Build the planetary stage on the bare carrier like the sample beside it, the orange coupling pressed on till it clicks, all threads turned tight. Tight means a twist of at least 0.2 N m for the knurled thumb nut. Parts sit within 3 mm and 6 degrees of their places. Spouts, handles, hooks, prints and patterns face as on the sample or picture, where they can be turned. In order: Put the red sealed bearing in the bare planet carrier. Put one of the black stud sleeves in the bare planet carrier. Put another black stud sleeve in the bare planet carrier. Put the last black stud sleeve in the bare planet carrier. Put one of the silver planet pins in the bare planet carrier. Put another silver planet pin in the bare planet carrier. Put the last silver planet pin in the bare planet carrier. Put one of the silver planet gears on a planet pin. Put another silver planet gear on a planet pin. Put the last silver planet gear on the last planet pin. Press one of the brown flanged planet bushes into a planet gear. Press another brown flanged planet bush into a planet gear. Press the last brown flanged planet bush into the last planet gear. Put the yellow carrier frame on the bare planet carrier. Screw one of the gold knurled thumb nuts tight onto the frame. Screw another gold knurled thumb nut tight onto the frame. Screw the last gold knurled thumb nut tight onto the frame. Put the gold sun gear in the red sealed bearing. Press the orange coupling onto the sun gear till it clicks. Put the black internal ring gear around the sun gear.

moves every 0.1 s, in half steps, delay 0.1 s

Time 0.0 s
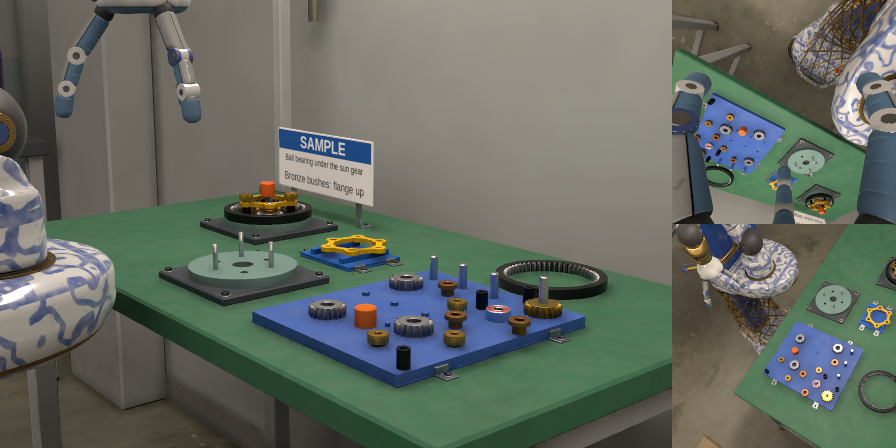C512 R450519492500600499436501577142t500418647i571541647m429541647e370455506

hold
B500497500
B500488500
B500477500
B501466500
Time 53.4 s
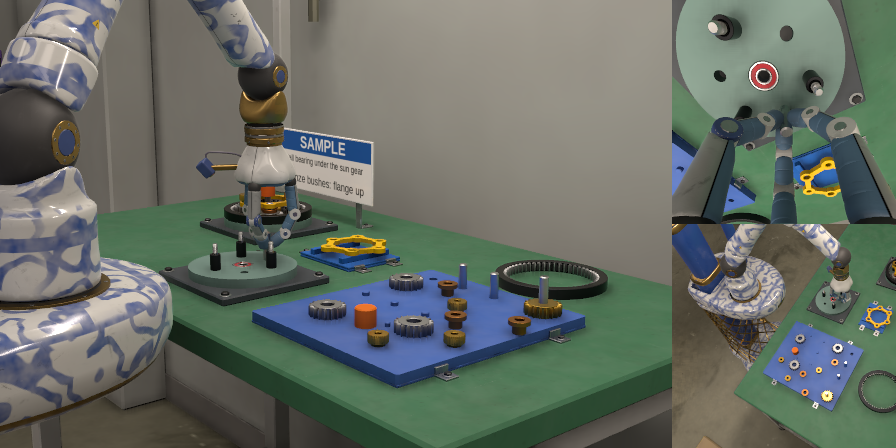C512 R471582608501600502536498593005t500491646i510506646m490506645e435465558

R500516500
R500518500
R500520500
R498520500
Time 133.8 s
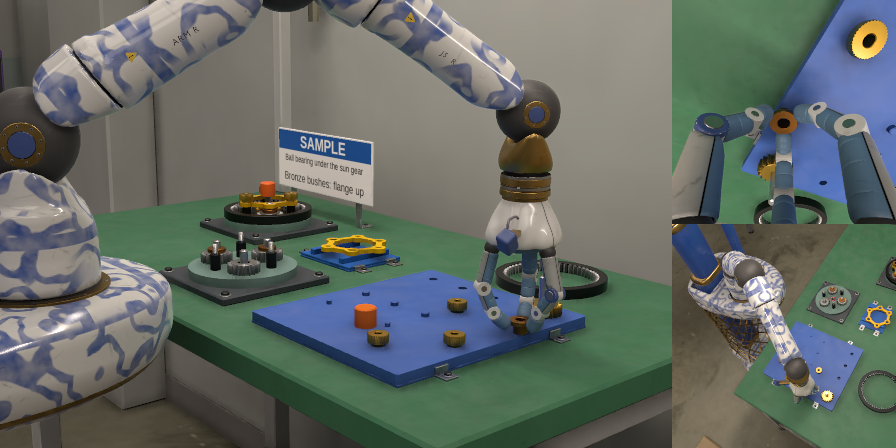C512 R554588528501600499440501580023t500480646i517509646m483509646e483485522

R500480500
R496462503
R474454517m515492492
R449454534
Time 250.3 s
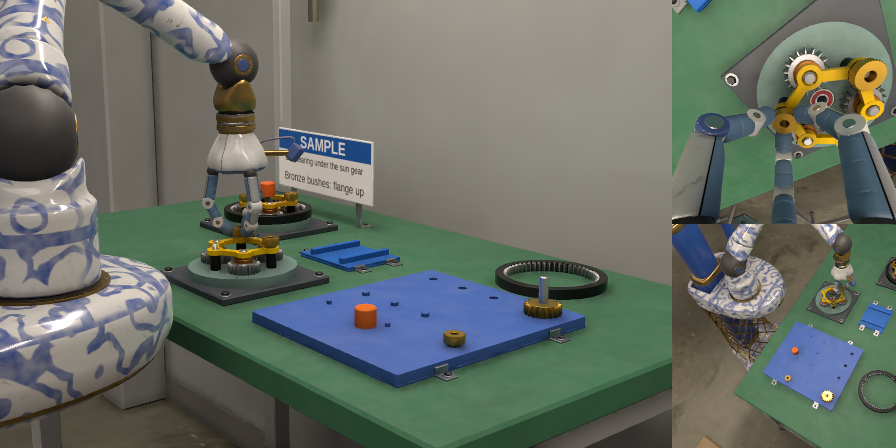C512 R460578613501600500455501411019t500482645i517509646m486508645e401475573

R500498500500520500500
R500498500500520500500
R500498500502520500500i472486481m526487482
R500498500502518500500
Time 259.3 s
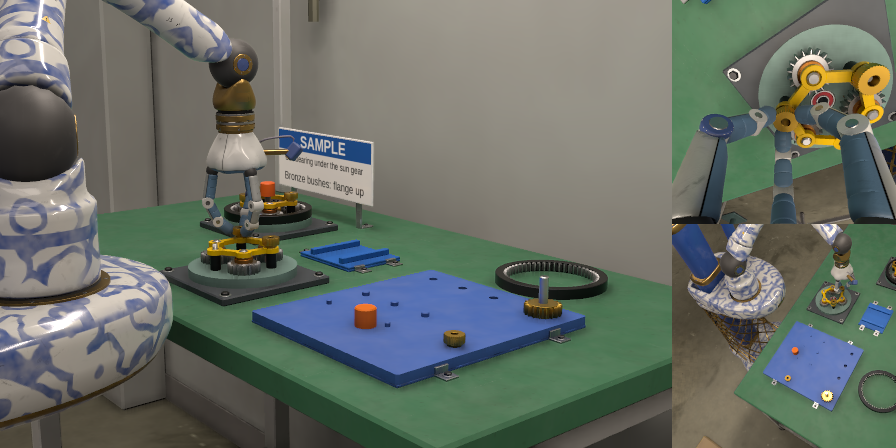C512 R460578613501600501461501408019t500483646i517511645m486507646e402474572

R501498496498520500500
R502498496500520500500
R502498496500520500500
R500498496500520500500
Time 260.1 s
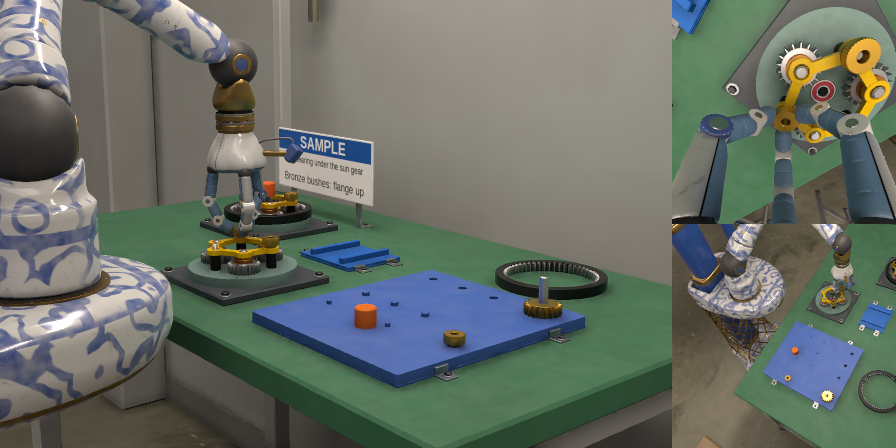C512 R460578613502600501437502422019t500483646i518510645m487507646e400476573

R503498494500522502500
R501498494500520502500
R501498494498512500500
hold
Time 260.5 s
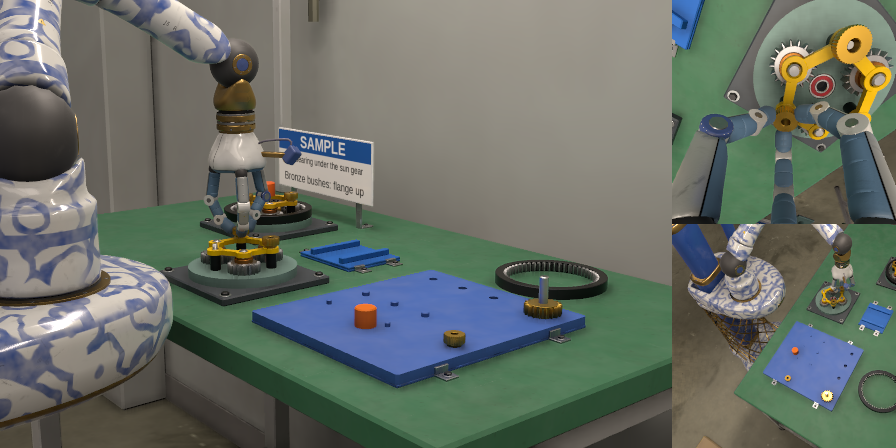C512 R460578614501600501426501433019t500483646i518510645m487507646e399477574

hold
R500498498500500500500
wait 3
R500500500
hold
hold
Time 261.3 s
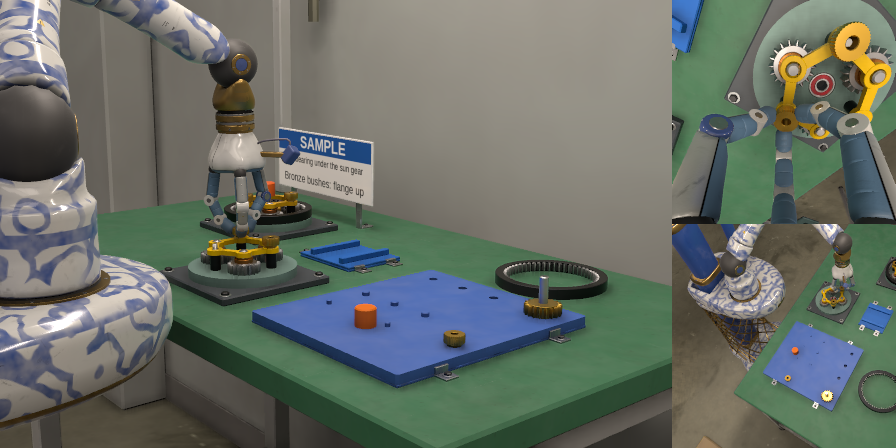C512 R460578614502600500426501433019t500483646i518510646m487507645e399478574

hold
R500498498t500521488m523487483
R500498496500496500500t500511495i488492494m512493493
R501498492500490500500t500500499i500500501m501500500
R501498492500478502500t500499500i501500500m500501500
R503498492500464502500t500500499i502501500m500501500
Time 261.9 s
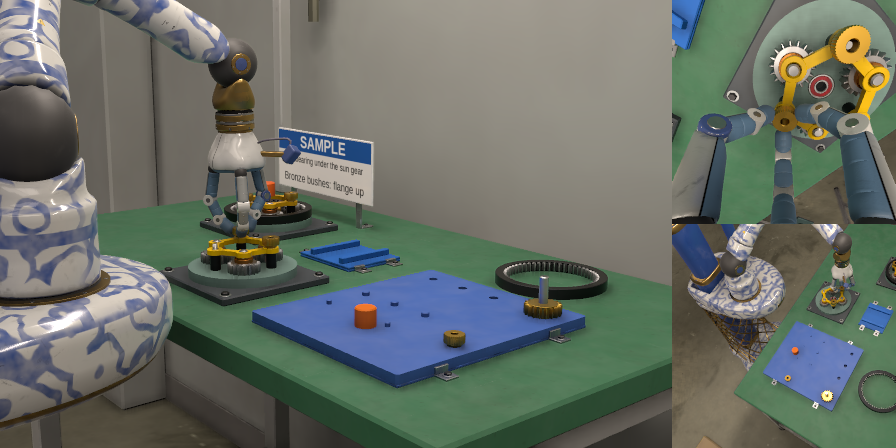C512 R460578613502600500429501429022t500480647i518510646m485507646e399477574

R503500494500442500500t500500499i502501499m500502499
R500500496498424498500t500499499i503502500m499502499
R500498498498416500500i501501500
R500498500500420500500i499500500
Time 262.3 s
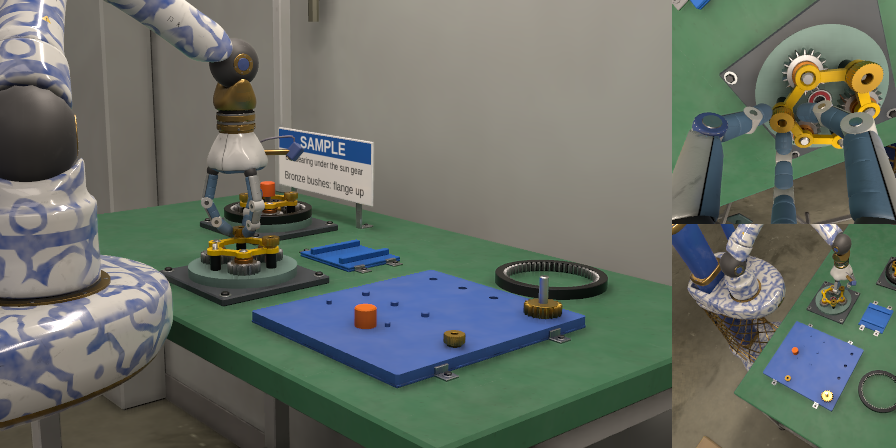C512 R461578612502600500466501406028t500478646i521512646m483509646e402474572

R500500500500448500500i498499500
hold
hold
hold
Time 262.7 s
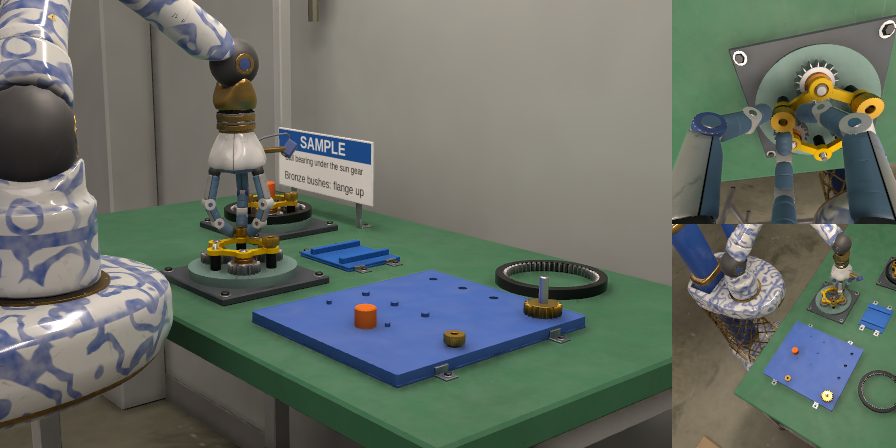C512 R460578613501600500497500400027t500478646i519511646m483510646e406472570

hold
hold
R500500498
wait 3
Rt500499501i498499501m502499501
hold
Ri497498501m503498501
Ri496498500m504498500
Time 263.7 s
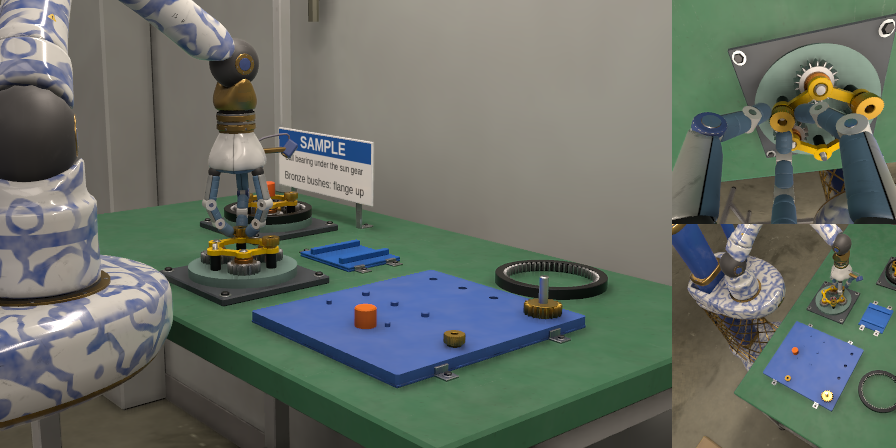C512 R460578612501600500496500400025t500477647i517510647m485509647e406472570

Ri495497500m501500500
Rt500505498i495497497m505497497
Rt500513495i486492492m515492492
Rt500514494i483490490m517490490
R500500500500506500500t500515493i481489488m519489488
R502500500500520500500t500516493i481488488m519488488
R502500500500530500500
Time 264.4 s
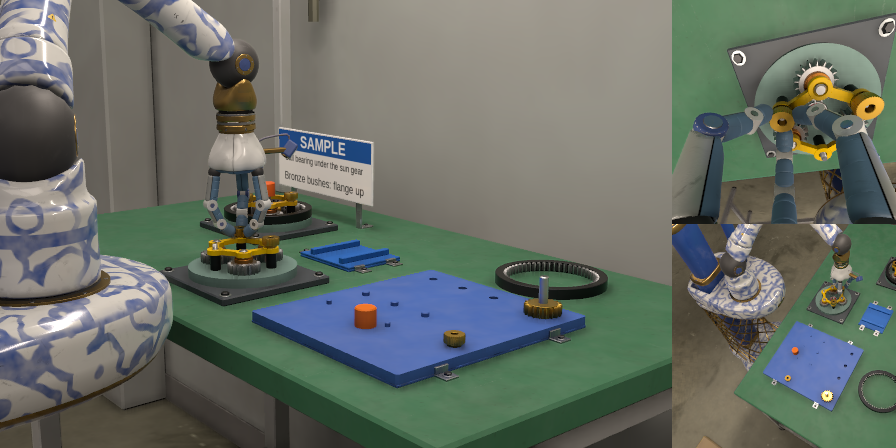C512 R460578612501600500495500400020t500479646i515509646m487508646e405472570

R500498500500532500500
R502498500500528500500t500518491i479487486m521486485
R502500500500526500500t500520490i476485484m524485483
R502498500500524500500t500521489i475485482m525484482
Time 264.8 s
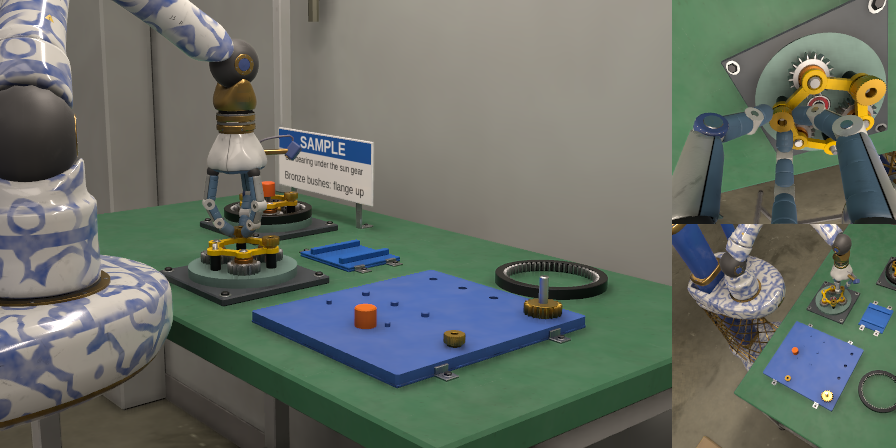C512 R460578612501600500474500403020t500479646i514509646m487508646e404473571

R502498500500522500500i474484481m526484480
R502498500500520500500t500522489
R502498500502520500500i475483482
R502498498502520498500e489508505
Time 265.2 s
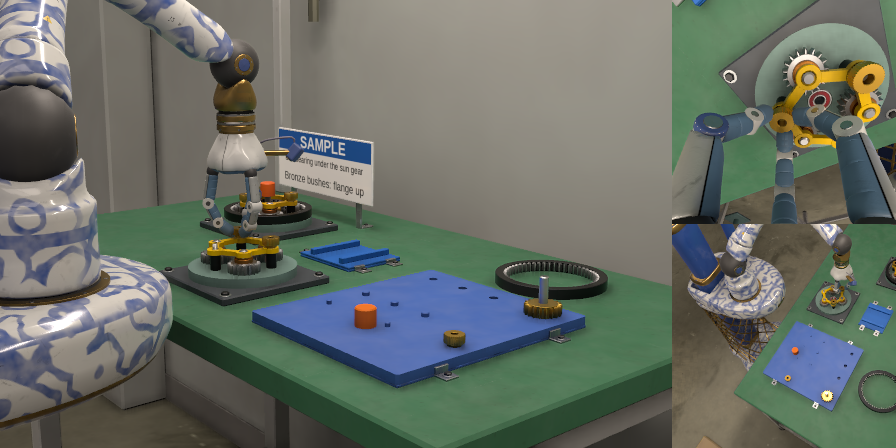C512 R460578612501600500459500409019t500480646i514509646m487508646e403474572

R502498498500518498500
R502498500500518500500
R502498498500520500500
R502498498500520500500
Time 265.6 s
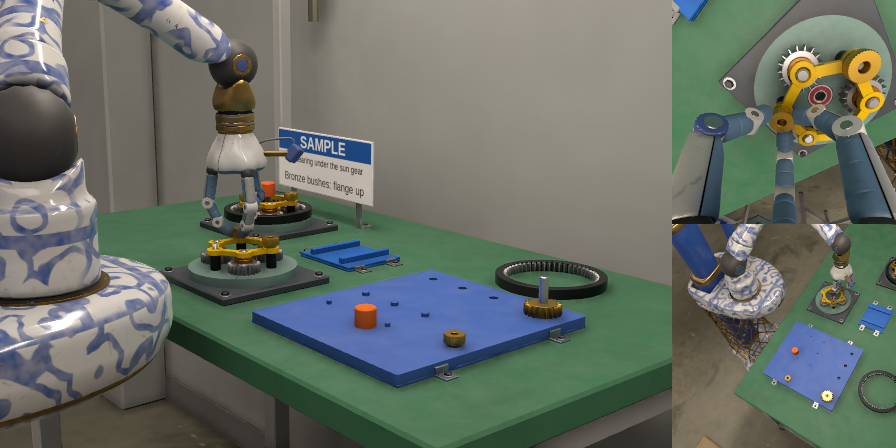C512 R460578612501600501445501416019t500480646i514509646m487508646e401476573

R502498498500520500500
R504498499500520500500
R504498499500520500500
R504498499500518500500
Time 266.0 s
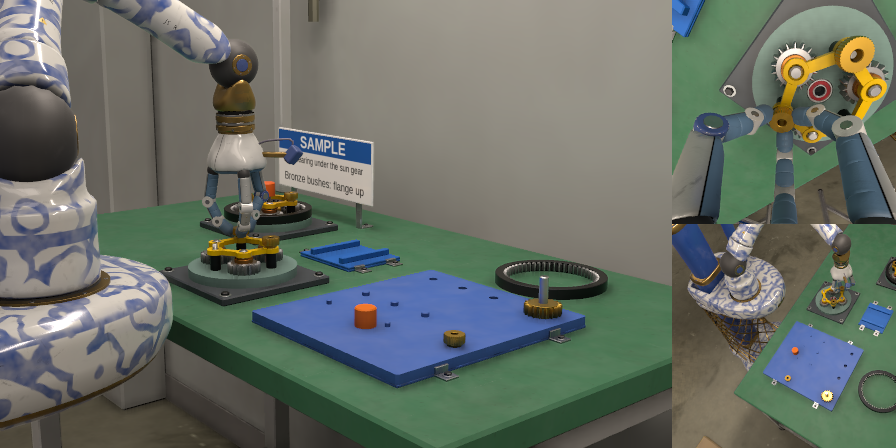C512 R460578613501600500435501424019t500480646i514509646m487508646e400476573

R504498499500518500500
R504498499500516500500
hold
hold
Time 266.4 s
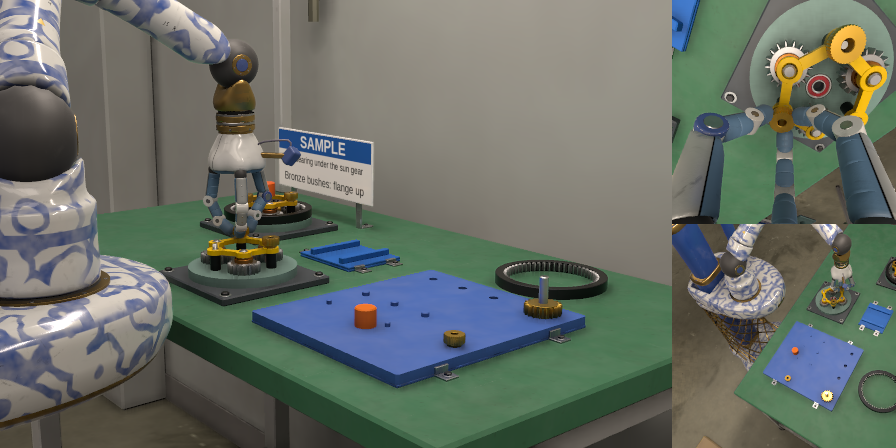C512 R460578613501600500426501433019t500480646i514509646m487508646e399477574

R500500500
hold
hold
hold
Rt500522488i476482482m526483481
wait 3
Rt500521489i477483483m525484482
R502498500500496500500t500510496i488491494m513492493
R504498499500488500500t500499500i499500500m501500500
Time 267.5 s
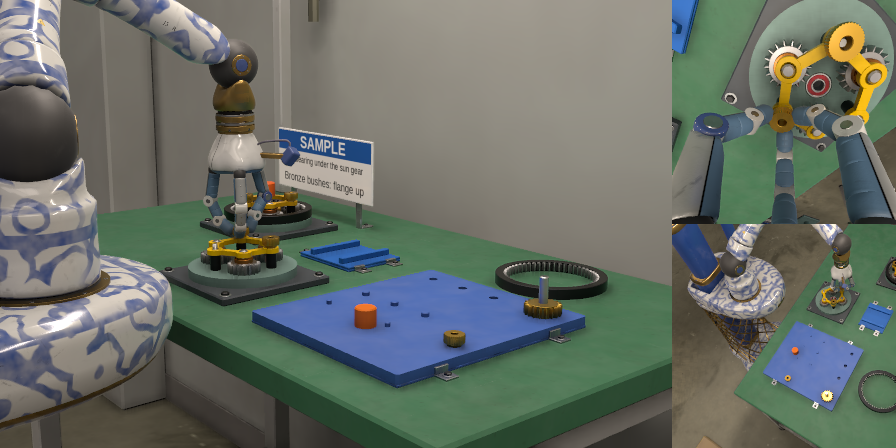C512 R460578613501600500426501433019t500479646i514509646m487508646e399477574

R504498500500476500500i501500500m499500500
R504500500500462500500t500499499i501500499m500501499
R504500502500442498500t500498500i502500499m500501499
R502500500500426498500m500501499
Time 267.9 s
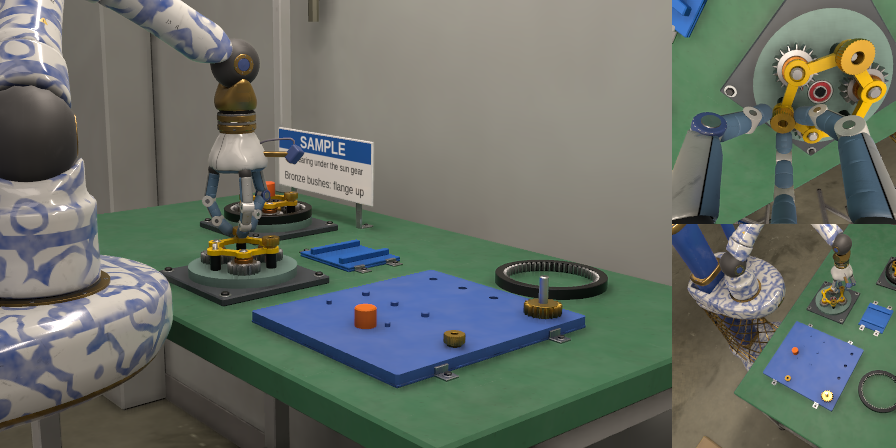C512 R461578613501600500441501419024t500478646i516511646m484510647e401476573

R500498500498418500500t500499500i502499500
R500498500498422500500t500501500i501499500
R500500500500450500500
R500500500500480500500
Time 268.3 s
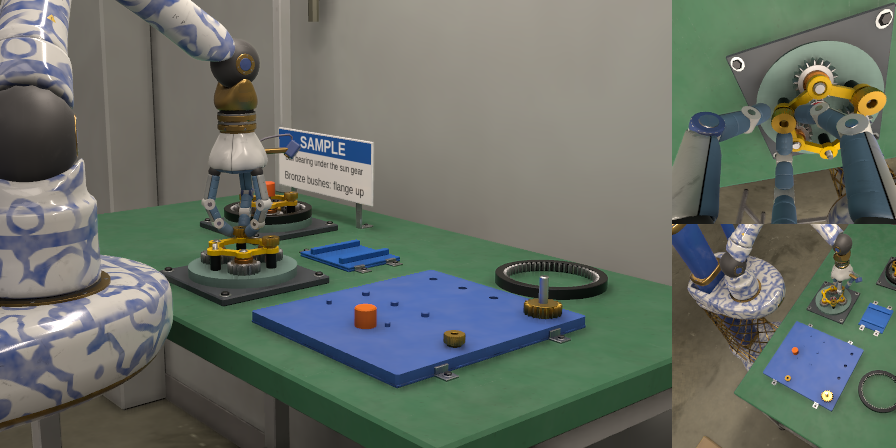C512 R461578613501600500492500400026t500477646i518511646m483510646e405473571

Rt500501500m502500499
hold
Rt500501501i499499501m499500501
Rt500503501i497498501m498500501
Rt500504500i496497500
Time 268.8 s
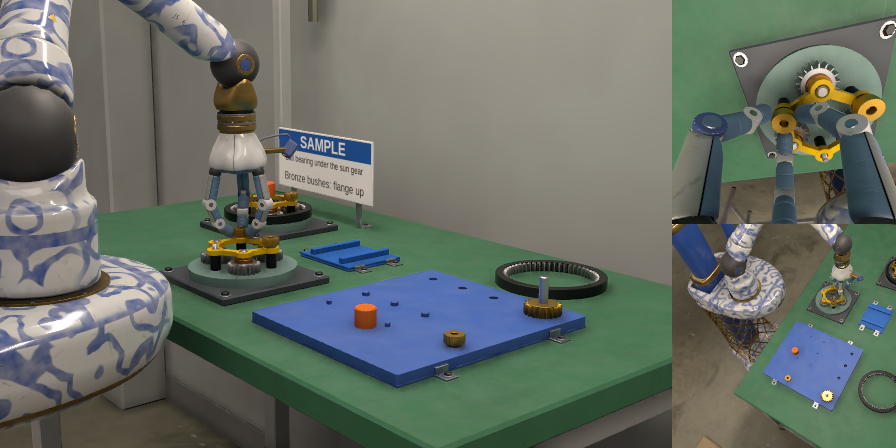C512 R461578613501600500496500400026t500478647i518511647m483511646e406472571

Rt500505500i500499500
Rt500505498i494496497m506497498
Rt500513494i483490490m517490491
Rt500516491i478487486m520488488
Ri479487487
R500498498500502500500m518489489
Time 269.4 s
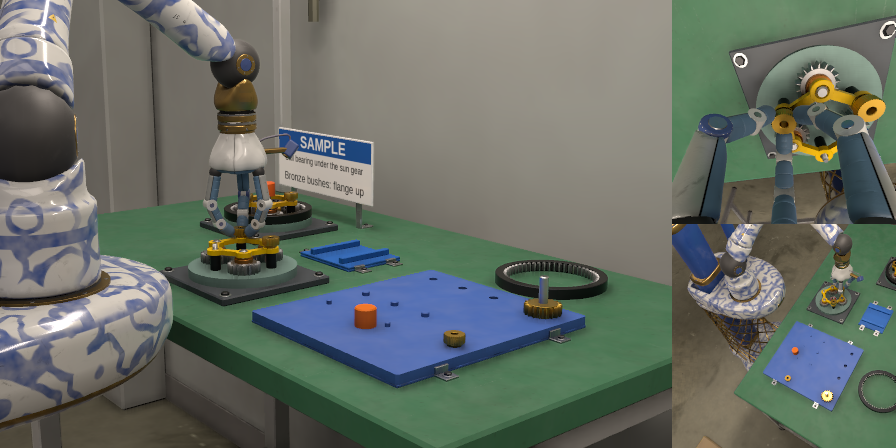C512 R461578613501600500496500400020t500482646i515510646m485509646e406472571

R500498498500514500500
R500498500502526500500m518490490
R500498500502530500500
R500498500500530500500
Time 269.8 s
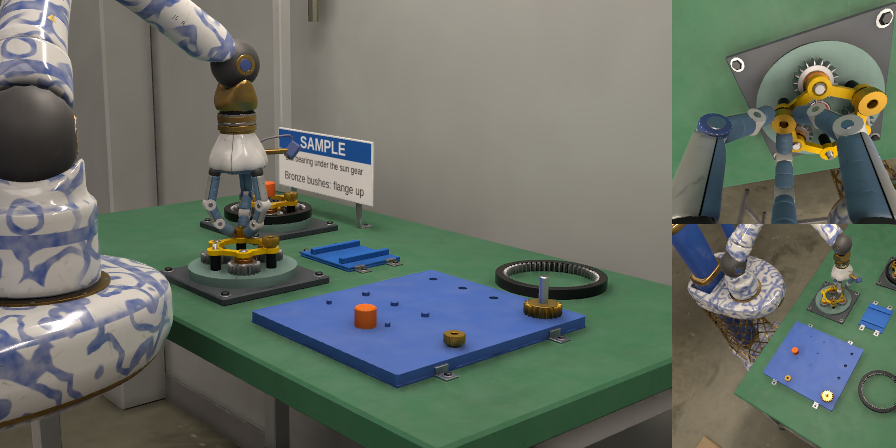C512 R461578613501600501484501401020t500482646i515509646m485509646e405472571

R500498500500528500500
R500498500500524500500
R500498500500522500500
R500498500500520500500
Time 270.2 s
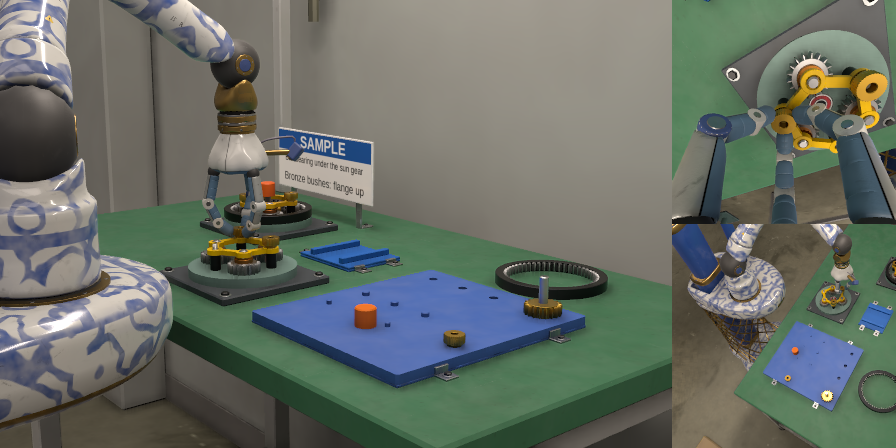C512 R461578613501600500464501407020t500482646i515509646m485510646e403474572

R500498500500520500500
R500498500500520500500
R500498500500520500500e489508505
R500498500500520500500
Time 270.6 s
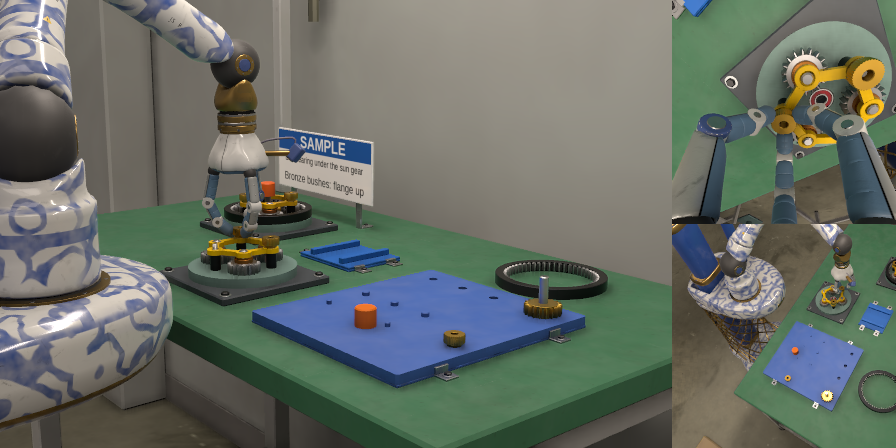C512 R461578613501600500452501412020t500482646i515509646m485510646e403475572

R500498500500518500500
R500498500500518500500
R500498500502520500500
R500498500502520500500
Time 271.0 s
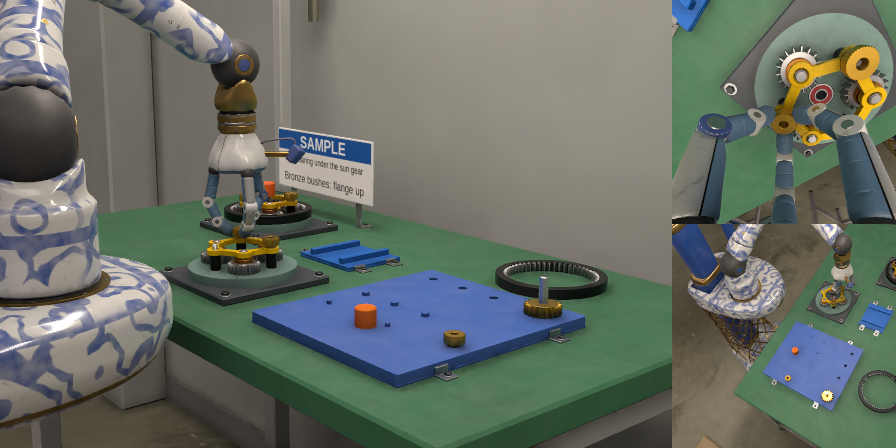C512 R461578613501600500441501420020t500482646i515509646m485510646e401476573

R500498500500520500500
R500498500500518500500i480488488m517488490
R500498500500518500500
R500498500500518500500
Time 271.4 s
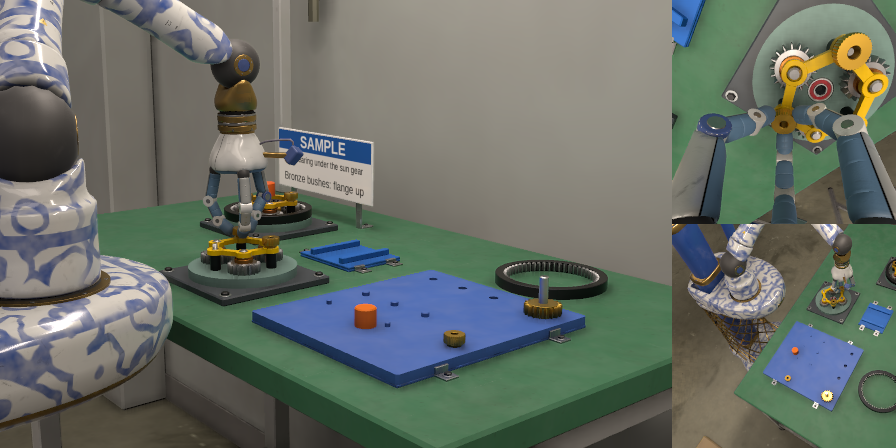C512 R461578613501600500429501430020t500482646i515509646m485509646e400477574

R500498500500512500500
hold
hold
hold
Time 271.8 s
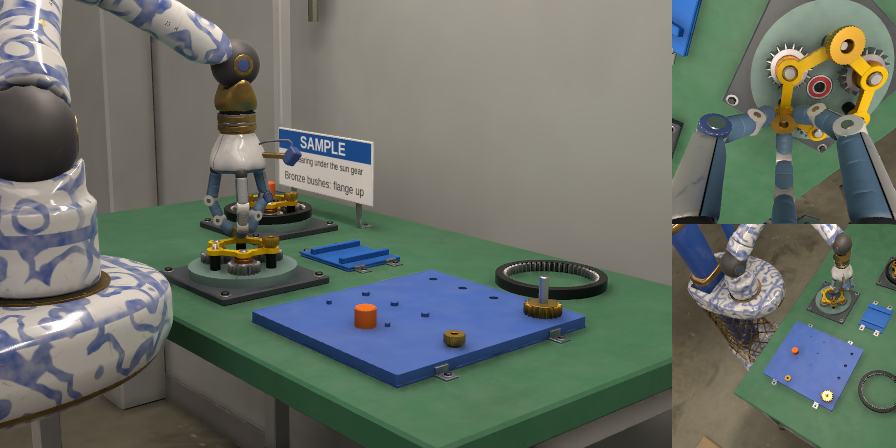C512 R461578613501600500425501434020t500482646i515509646m485509646e399477574

hold
R500496500
hold
hold
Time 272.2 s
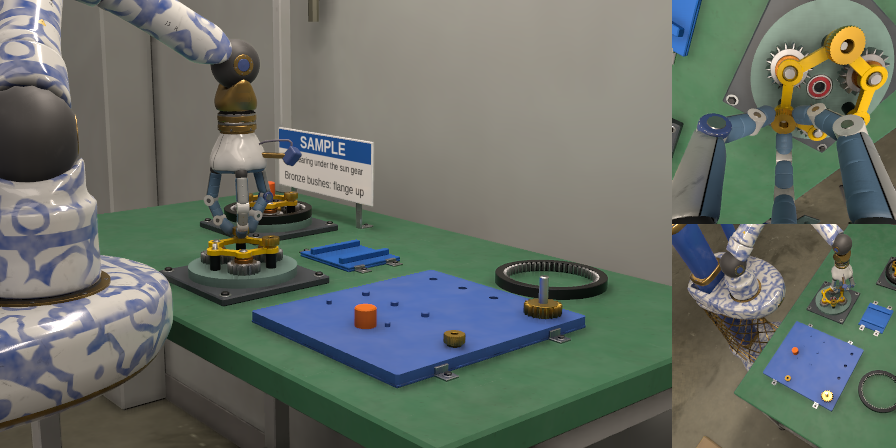C512 R461578613501600500425501434020t500482646i515509646m485509646e399477574

hold
hold
hold
hold
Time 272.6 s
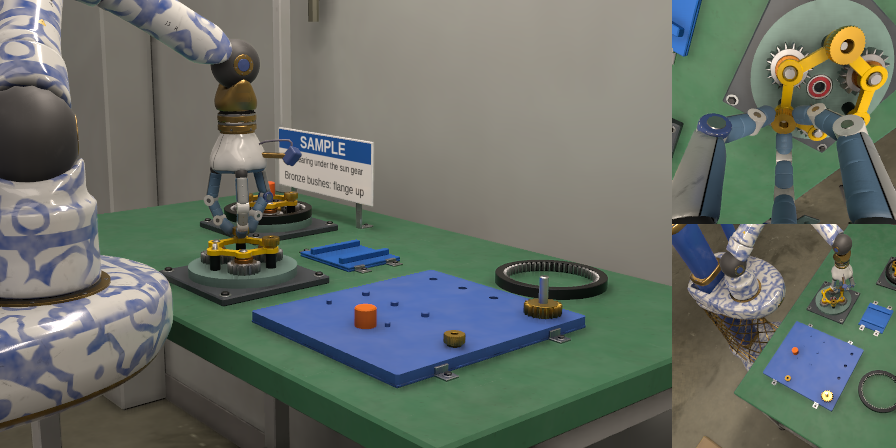C512 R461578613501600500425501434020t500482646i515509646m485509646e399477574

hold
hold
R500496500500496500500t500510496i487491493m512493494
R500496500500492500500t500502499i497498499m503498499
R500496500500484500500t500499500i501500500m499500500
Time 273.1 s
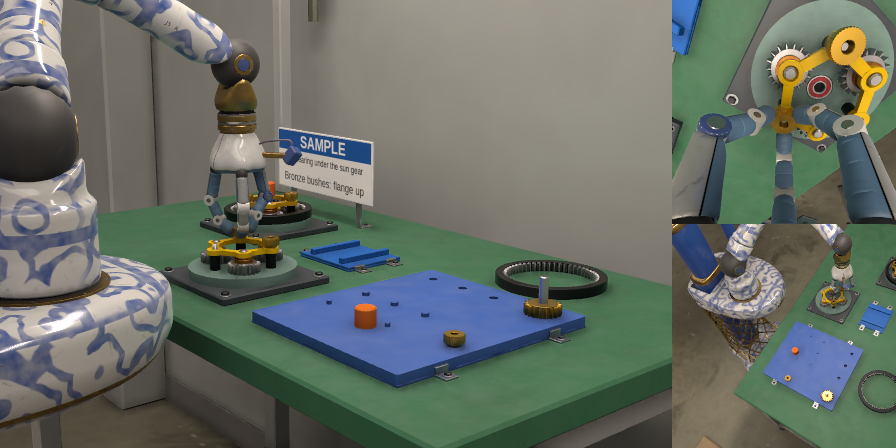C512 R461578613501600500426501432021t500481646i515509646m484509646e400477574

R500498500500472500500t500499500i501500500m499501500
R500498500500456500500t500499499i501500499m499501499
R500498500500440500500t500498499i502501499m498501499
R500500500500420498500t500496500i505502500m496503500
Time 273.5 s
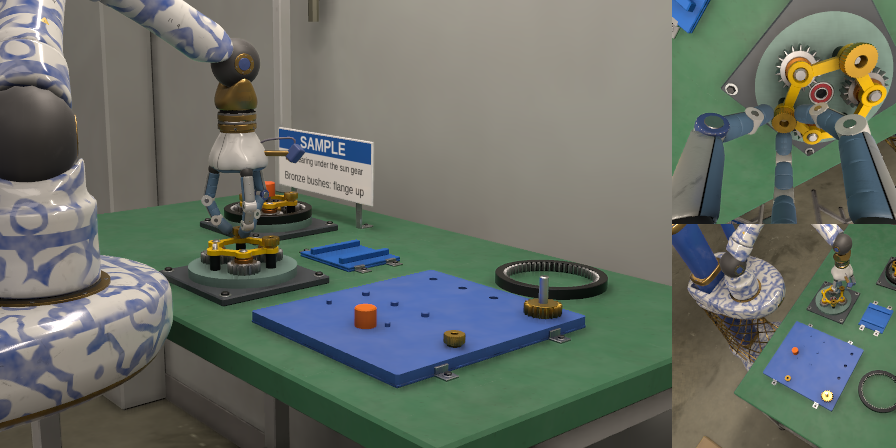C512 R461578613501600500445501417025t500479646i518511647m482510646e401476573

R500500500498406498500
R500500500498398500500t500497501e524482487
R500500500500396500500
R500500498500398500500t500499500
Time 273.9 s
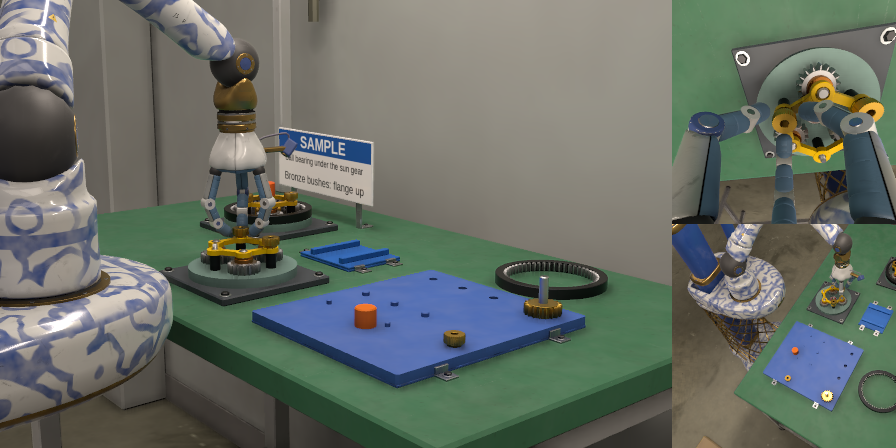C512 R461578613501600500509500400034t500475647i522513647m479512646e406472570

R500498498500398500500
R498498500498398500500
R500498500498398500500
R500500500498398500500
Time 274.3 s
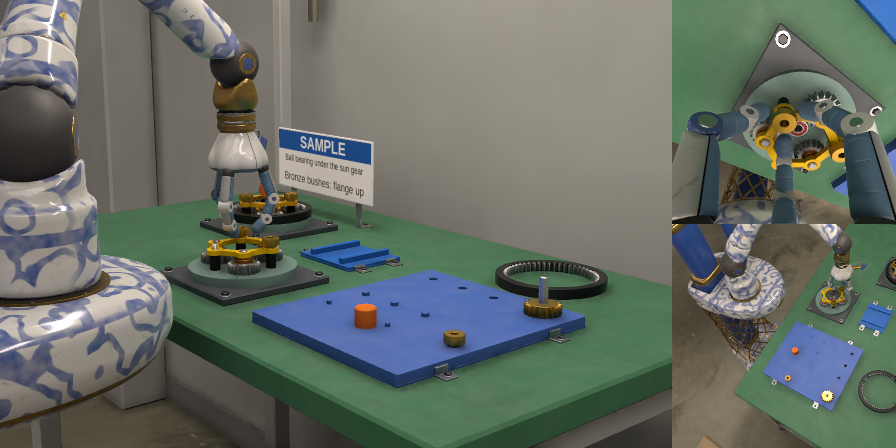C512 R461578613502600500574499433034t500475646i522513647m479513646e412468567

R500500500500398500500
R500500500500398500500e524490489
R500498500500398500500
R500500500498396500500
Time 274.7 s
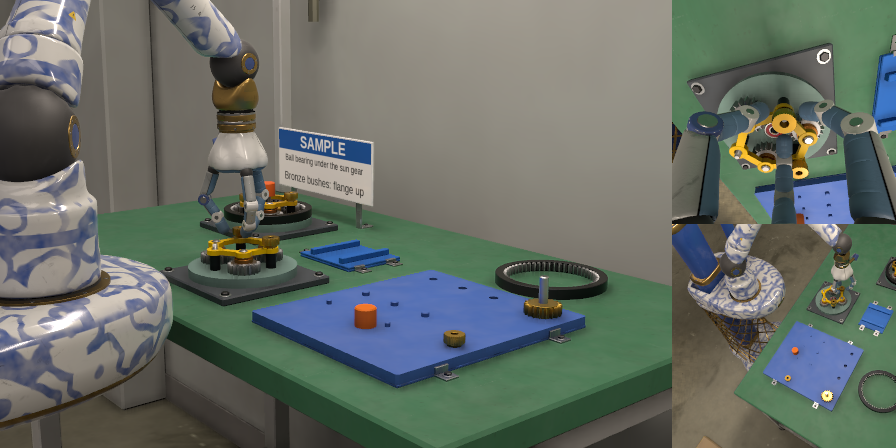C512 R461578613502600500600498499034t500475646i522513647m479513646e418465564

R500500498498404500500
R500498500500438500500
hold
hold
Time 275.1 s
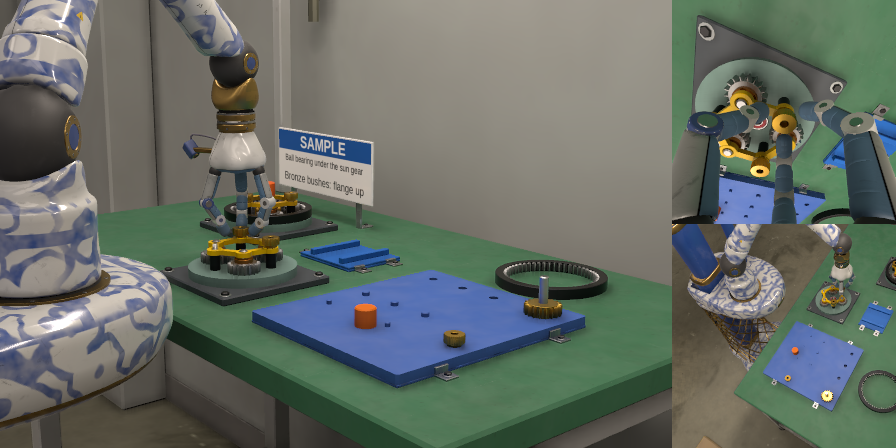C512 R461578613502600501585498552034t500475646i522513647m479513646e422464562

hold
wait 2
R500502498
hold
hold
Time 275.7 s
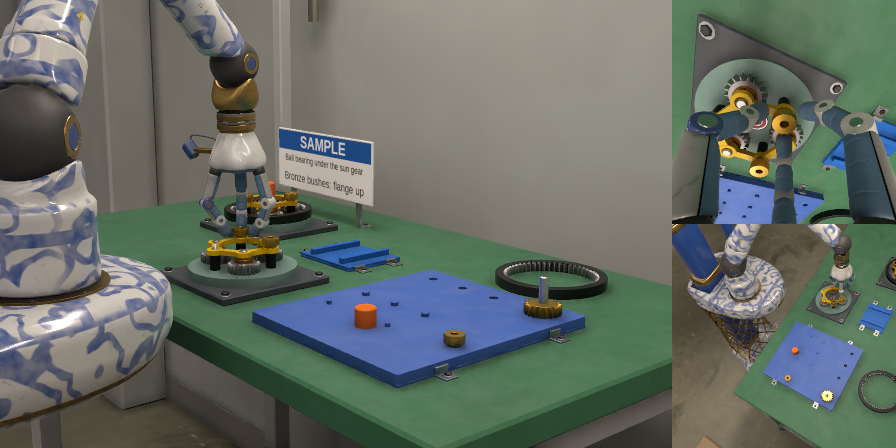C512 R461578613502600501585498552034t500475646i522513647m479513646e423464562

hold
R500500500500502500500t500505500i495497500m503498500
R500500500500506500500
R500500500500510500500t500505500i495497499m503498500
R500498500500514500500t500505500i495497499m503498500
R500498500500522500500t500505500i495497500m503498500
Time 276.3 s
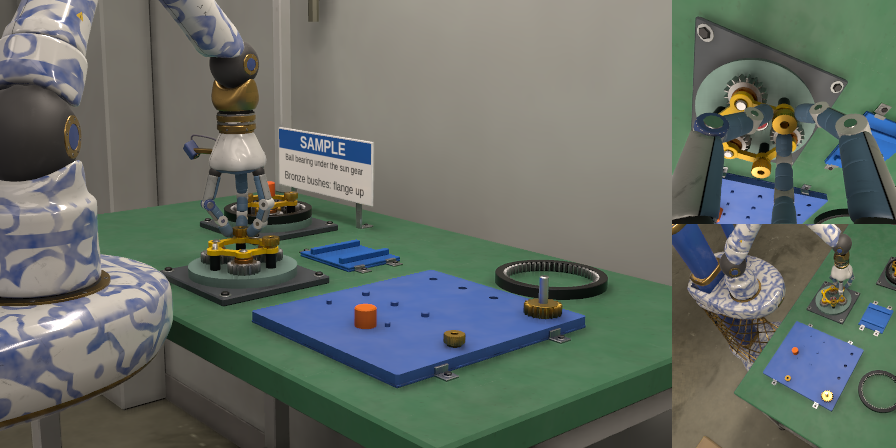C512 R461578613502600501587498549026t500480646i518510647m481511646e422464562

R500500500500532500500t500500501i499500500m504498500
R500500500500550500500t500504498i494497497m505497498
R500500500500566500500t500512494i484492491m513491492
R500500500500574500500t500514492i481491489m516489490
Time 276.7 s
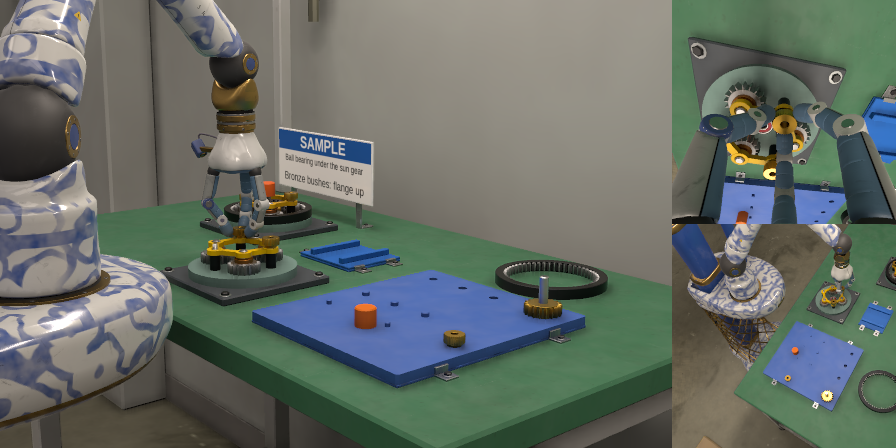C512 R461578613502600500598498521022t500482647i517509647m483511647e420465563

R500498498502576500500t500514493i481491489m516489490
R500498498502576500500t500513494i482492491m515490492
R500498498500576500500t500512494e474510513
R500498498500578500500t500514493i479492489m516488490
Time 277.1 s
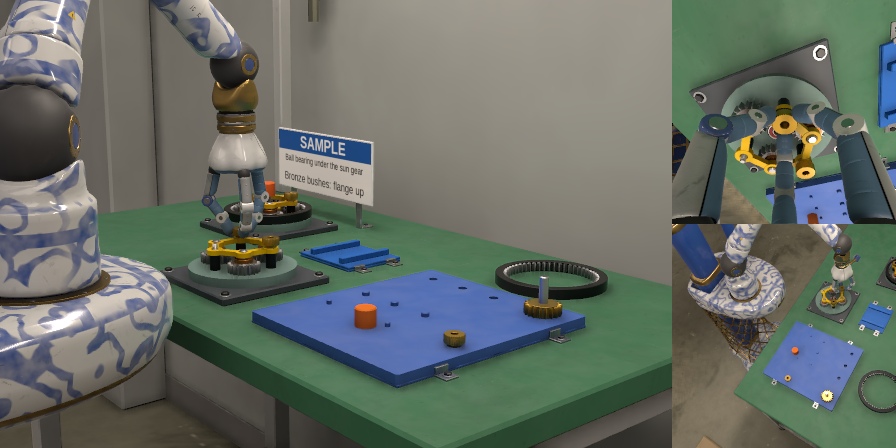C512 R461578613501600500594499467020t500483646i517508646m485510646e415467566

R500498500502578500500t500516491i476491486m518487488
R500498498502576500500t500512494i481493490m513489492
R500498498500576500500
R500498498500576500500t500514493i479494489m513487491
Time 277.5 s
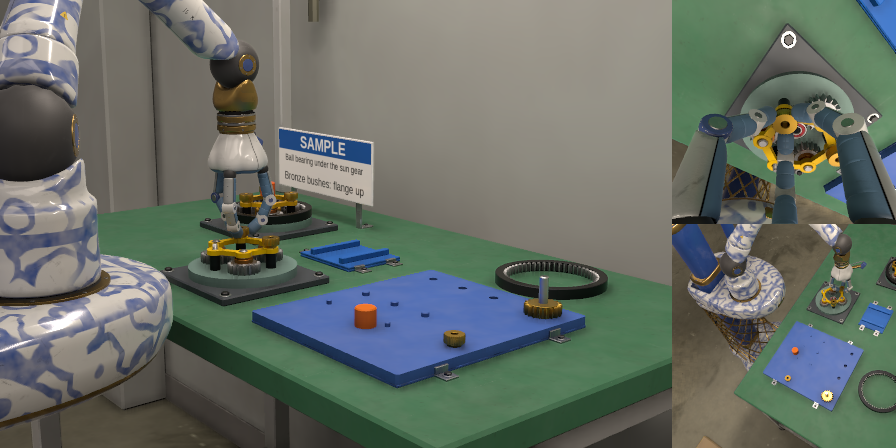C512 R461578613501600501568500427020t500483646i517507646m485511646e412468567

R500498500500574500500t500516493i476495488m514485490
R500498500500556500500t500517491i473495486m516483488
R500500498500482500500t500518490i472495484m516481487
Rm516480487
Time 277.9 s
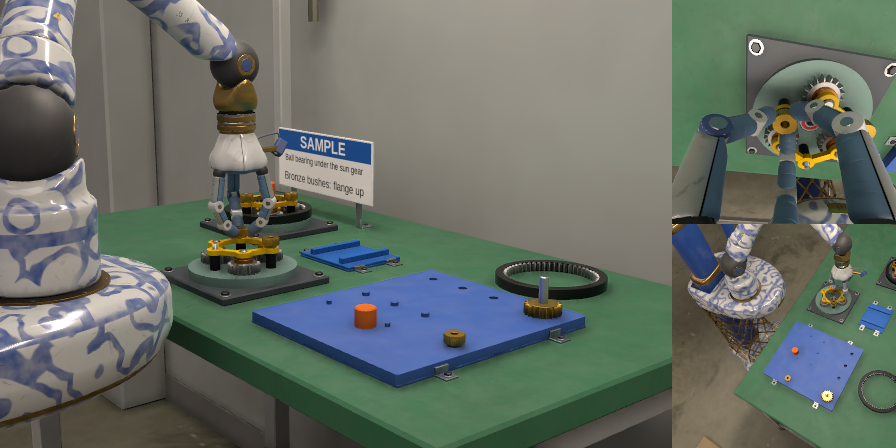C512 R461578613501600500525500403020t500483646i518505646m487513645e408470569

Ri472495485m516480487
hold
hold
R500500500
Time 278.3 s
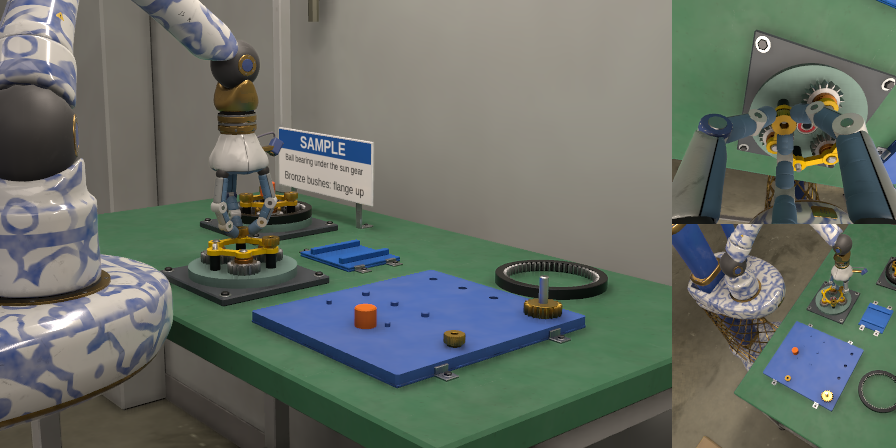C512 R461579613501600500541500409019t500483646i516507646m484510646e410469569

hold
Rt501518491i474495486
hold
R498498498t500514493i482493490m514485490
R498498498500496500500t500505498i493499497m505495497
R496498498500490500500t500499500i500501500m499500500
R496498498500476500500t500499500i500501500m499501500
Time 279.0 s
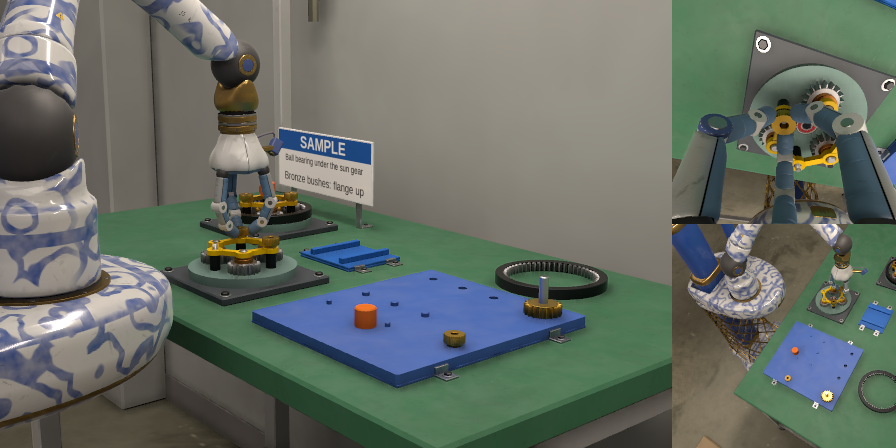C512 R461578613501600500543500410021t500482646i517507646m484511646e410469568

R496500498500468500500t500499500i500501500m498501500
R498500498500474500500t500498499i500501499m498501500
R500500498500486500500i500501499
hold
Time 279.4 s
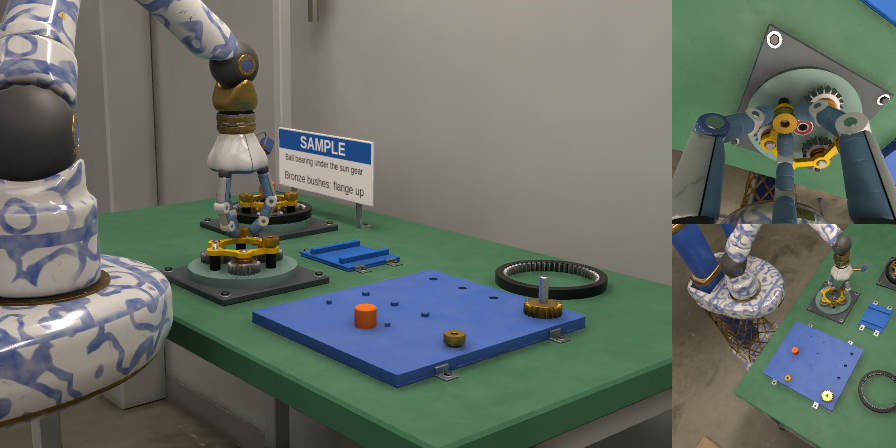C512 R461578613501600501557500418026t500480646i519509646m482512646e411468567

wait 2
Rt500500502i498501501m500498501
Rt500502501i496500501m502497501
Rt500503501m503497501
Rt500505500i499501500m504497500
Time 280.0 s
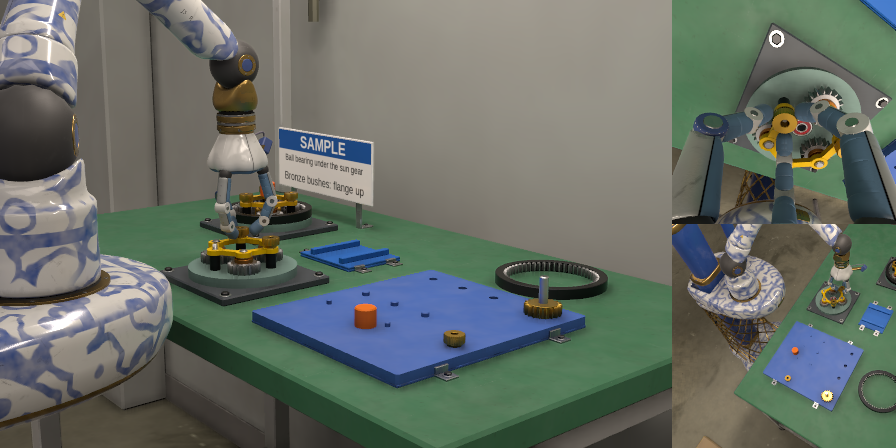C512 R461578613501600501559500419026t500479647i519510647m481511647e412468567

Rt500501500m505497500
Rt500502499i497499499m502499499
Rt500510495i486492493m512493493
Rt500517491i478487487m520489487
R500500500500502500500t500517491i478487487m520489487
R500498500500514500500
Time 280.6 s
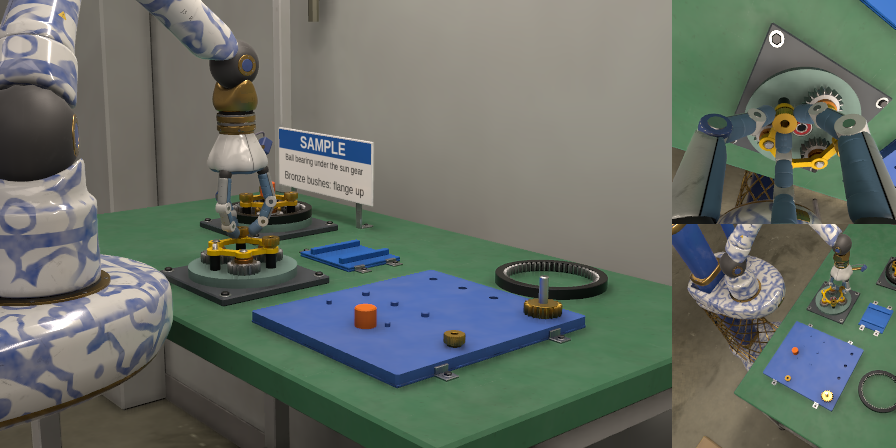C512 R461579613501600500559500419020t500482646i517510646m485508646e412468567

R500498500500526500500m520489488
R500498500500530500500t500517492i478487487
R500498500500530500500i476488486m520487487
R500498500500528500500t500519490i473487484m522485485
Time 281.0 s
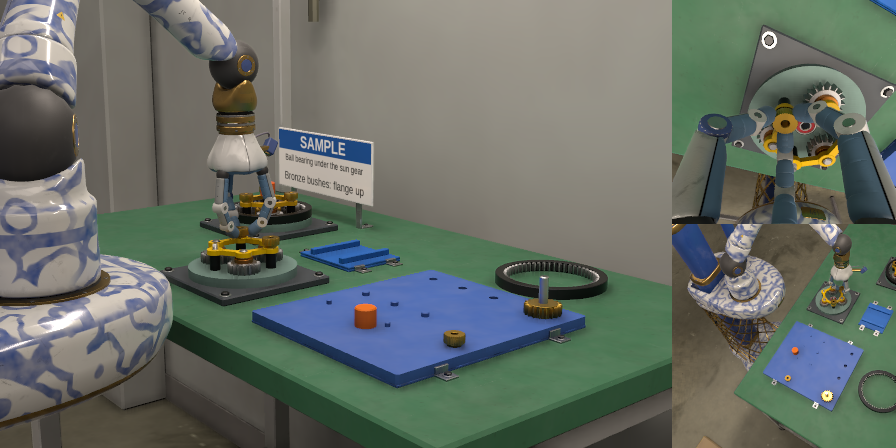C512 R460579613501600500547500412020t500482646i518508646m487510646e410469568

R502498500500526500500t500522488i470487481m523483482
R502498500500524500500i468488480m523482482
R502498500500520500500m522481482
R502498498500514500500i468490480m522480482
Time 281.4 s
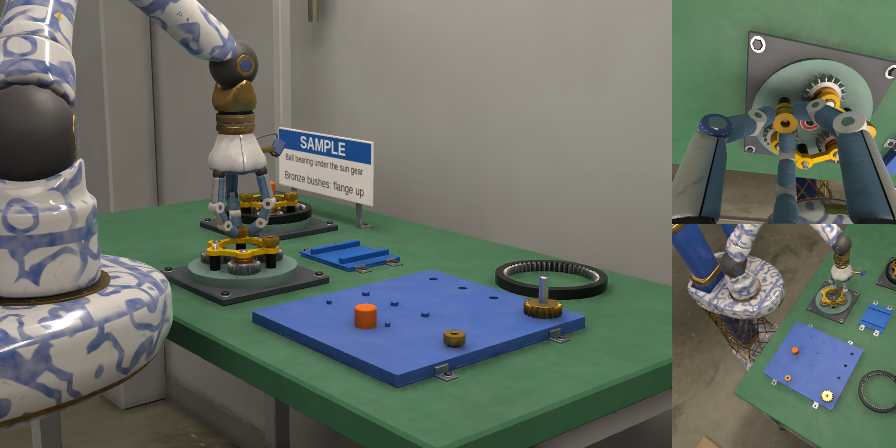C512 R460579613501600500530500405019t500483646i519506646m488511646e409470569

R502498498500510500500
R500498498500508500500i467492481m521478482
R500498498500508500500
R500498498500508500500t501522488m520477482
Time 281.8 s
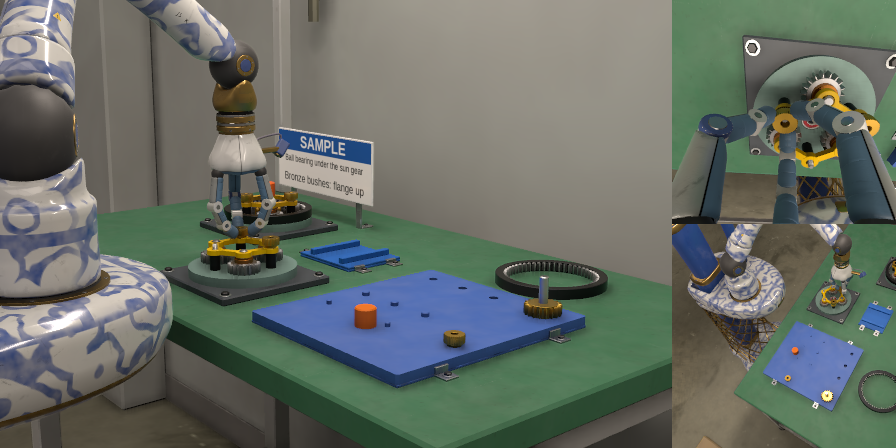C512 R460579613501600500522500403019t500483646i519505646m489512646e408470569

R500498498500508500500t501522488i466493481m520476482
R502498498500506500500
R502498498500508500500t501522488i466494481m519475482
R500498498500508500500
